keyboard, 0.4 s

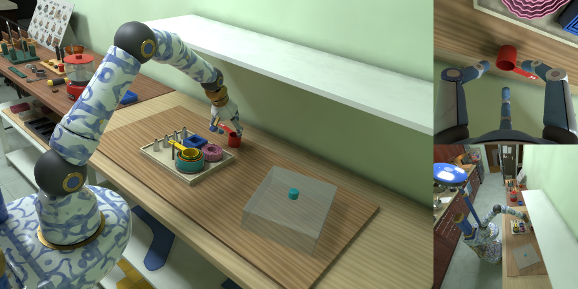R 94 631 1146, 34 87 37, -59 -11 80, 63, tips 0 -40 146, 34 20 147, -34 20 146. Base. Camera 1585, 3 52 85, 100 -6 0

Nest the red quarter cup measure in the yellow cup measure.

> d12 f3 w12 i1
